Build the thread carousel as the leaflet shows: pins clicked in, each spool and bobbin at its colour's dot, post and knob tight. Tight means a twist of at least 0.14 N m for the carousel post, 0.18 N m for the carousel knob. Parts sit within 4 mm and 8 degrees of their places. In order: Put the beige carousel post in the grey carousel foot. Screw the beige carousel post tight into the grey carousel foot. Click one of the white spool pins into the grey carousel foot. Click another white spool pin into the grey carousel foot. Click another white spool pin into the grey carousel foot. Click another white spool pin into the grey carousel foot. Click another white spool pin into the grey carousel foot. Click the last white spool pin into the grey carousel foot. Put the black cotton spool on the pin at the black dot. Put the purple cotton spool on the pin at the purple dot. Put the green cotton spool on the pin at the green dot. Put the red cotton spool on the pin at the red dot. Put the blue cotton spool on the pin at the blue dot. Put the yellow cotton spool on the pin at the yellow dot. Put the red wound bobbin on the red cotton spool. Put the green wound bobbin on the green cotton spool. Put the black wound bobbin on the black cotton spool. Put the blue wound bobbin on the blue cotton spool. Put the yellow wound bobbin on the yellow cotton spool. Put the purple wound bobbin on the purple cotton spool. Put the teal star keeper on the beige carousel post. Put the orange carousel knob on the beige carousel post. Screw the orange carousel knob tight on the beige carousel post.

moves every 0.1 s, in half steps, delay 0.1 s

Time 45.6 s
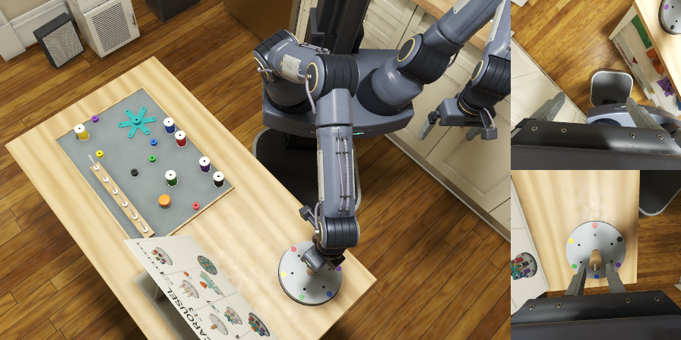C562 R550762324500600500575500566035e544670397 L627726393500600500400500498110e655649464

R440470558500472500500
R426476571500464500487
R416482571502462500500
R410486571502462500500
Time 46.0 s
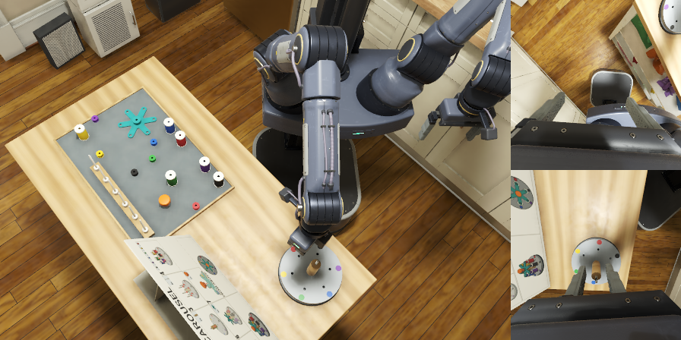C562 R537756336500600500559500581035e533659407 L627726393500600500400500498110e655649464

R409488562500462500500
R403490560500462500500
R402492551500462500500
R399492547500462500500
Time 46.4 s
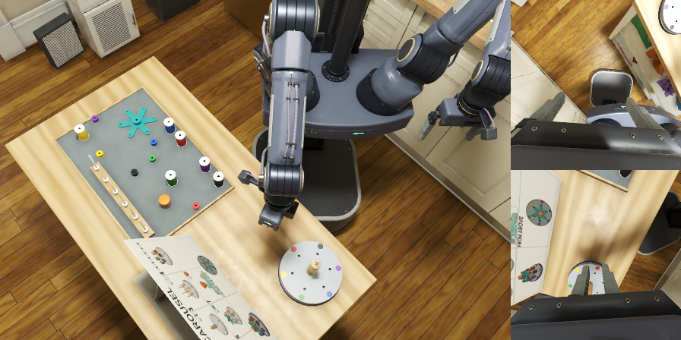C562 R515753350501600499531500595022e519653417 L627726393500600500400500498110e655649464

R398494541502462500500
R395496534502462502500
R392498526500462502500
R388500519500462500500
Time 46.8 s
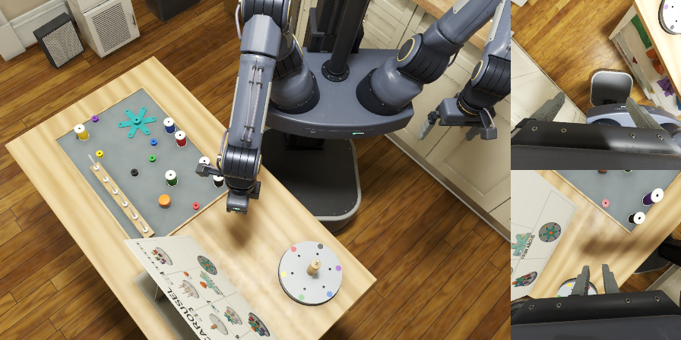C562 R495753356500600500507500600022e508652421 L627726393500600500400500498110e655649464

R391502512500462500500
R389504503500462500500
R389508497500462502500
R390510491500462502500
